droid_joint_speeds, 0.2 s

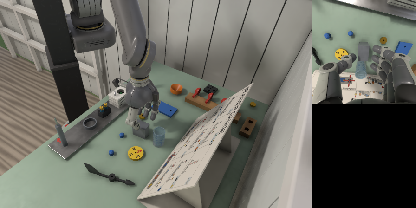R joints 86 35 -2 106 -8 48 -139, 94 -527 87, 3 2 -100, 81 58 4, 44, tips 0 -35 176, 30 33 178, 0 33 178, -30 33 178. Torso joints 759. Base. Camera -125 -1028 665, 36 64 -68, 89 -45 4

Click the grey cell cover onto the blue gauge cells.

[0.02, 0.11, 0.01, 0.01, 0.04, -0.13, 0.02, 0.69, 0.000, 0.000, 0.000, 0.000, 0.000, 0.000, 0.000, 0.000, 0.000, 0.000, 0.000, 0.000, 0.000, 0.000, 0.000, 0.00]
